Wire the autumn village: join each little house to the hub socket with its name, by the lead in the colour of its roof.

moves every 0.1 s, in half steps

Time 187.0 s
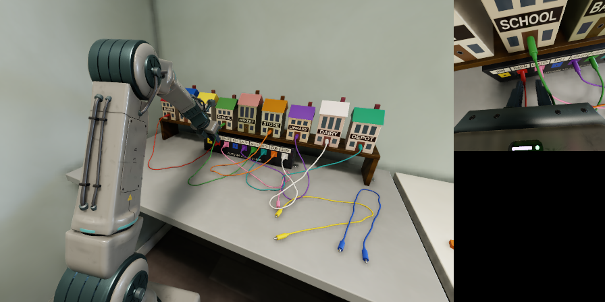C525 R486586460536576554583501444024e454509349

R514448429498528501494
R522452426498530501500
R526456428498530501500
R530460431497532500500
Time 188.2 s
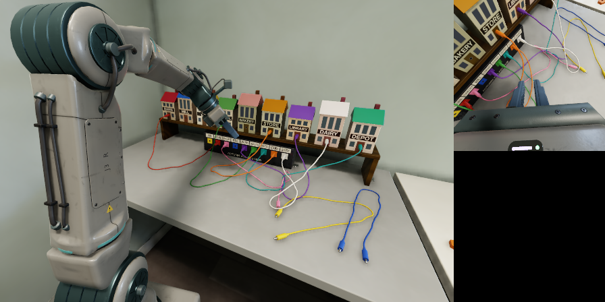C525 R507565416561578512519500402018e449501326

R540488443501540502500
R540494445501538502500
R541496447498538501500
R541500450498540501500
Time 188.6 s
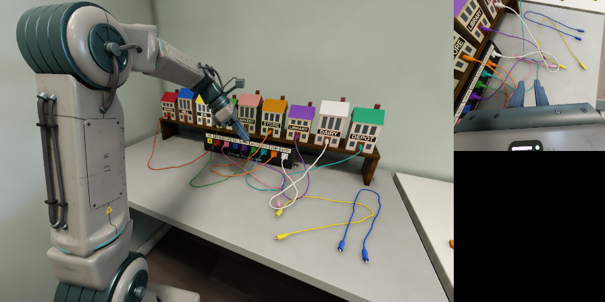C525 R516564405561579494489500401018e450501327

R539502451498540501500
R538506454500538500500
R538508457501538502500
R538512457501540502500
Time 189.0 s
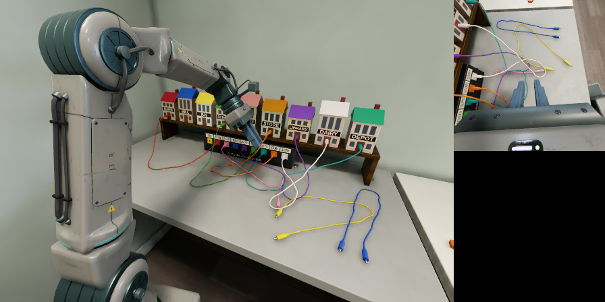C525 R524565395556580476461500408018e453502330

R535516459501540502500
R534520462500538500500
R532524466500538500500
R530528469501538502500
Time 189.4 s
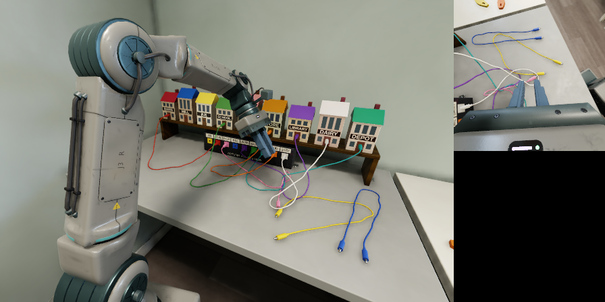C525 R531570387546580462435501424018e456504336

R525530473501538502500
R522532475500540500500
R520536479501538502500
R517538483501538502500
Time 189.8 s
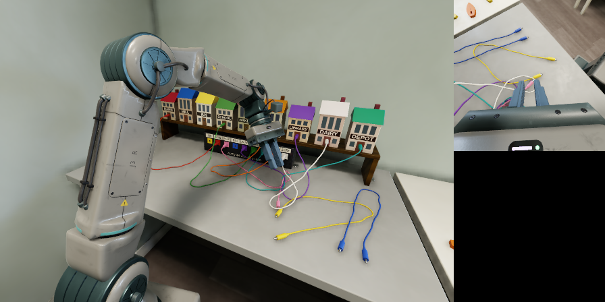C525 R536577381532581451416500446018e462507344

R514536485501538502500
R510536490500538500500
R508536490500540500500
R507536493503540500500
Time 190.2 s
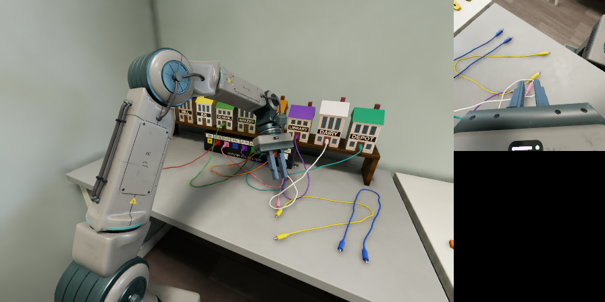C525 R538585379516581444404500473018e468513352

R505534494503538500500
R504532495502538499500e532524522
R502532496500538500500e533524519
R503530498501538502500
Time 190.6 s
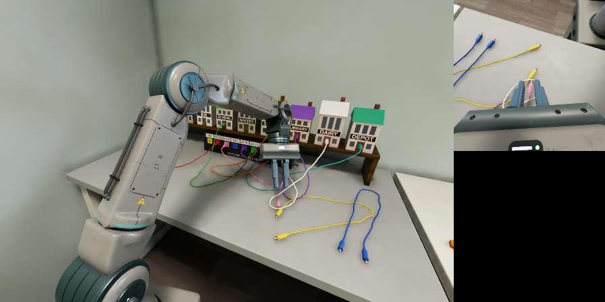C525 R539592378499582442400500502018e474518357

R500528500503538500500
R500526500502532499500
R502522499502524499500
R500514500500512500500
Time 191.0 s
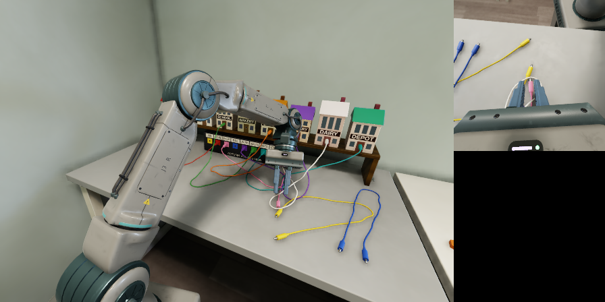C525 R539598378487582445403500523018e479522361

R499504498500504500500
hold
hold
R500514500
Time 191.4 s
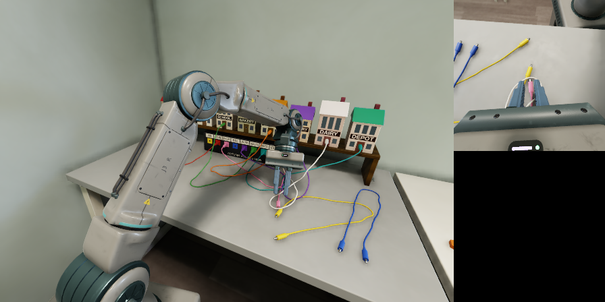C525 R539598378486582445403500524018e480523361

R498528501500498500500
R501536502
R501536502
R500532500
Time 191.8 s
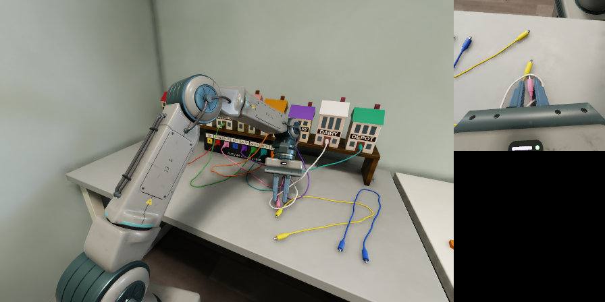C525 R539606378487582445403500523018e480525363

R500522500
R500512500
hold
hold
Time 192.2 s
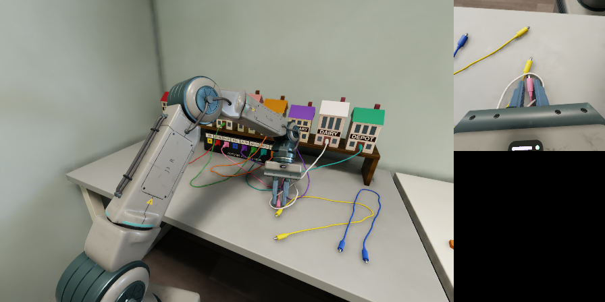C525 R539608378487582445403500523018e481525364

R500500500500500500482
hold
hold
hold
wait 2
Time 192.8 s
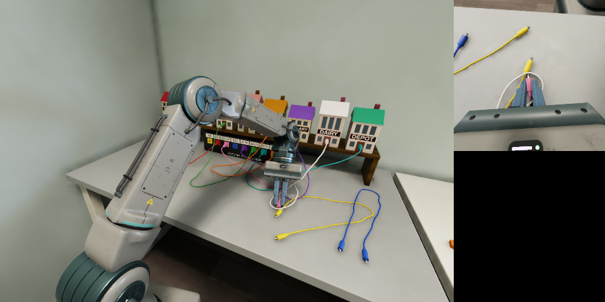C525 R539608378487582445403500523010e481525364

R501488509500494500500
R501472516500490500500
R496456522500484500500
R492444520500478500500
